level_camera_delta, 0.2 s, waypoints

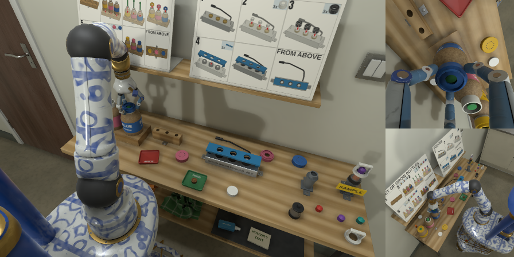R -272 576 796, -1 100 1, -99 -1 -15, 54, tips 0 -32 145, 31 19 146, -31 18 146. Base. Camera 747, 0 66 75, 100 0 0

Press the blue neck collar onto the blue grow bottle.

R500501500500500500502t500498500i501500500m499500500
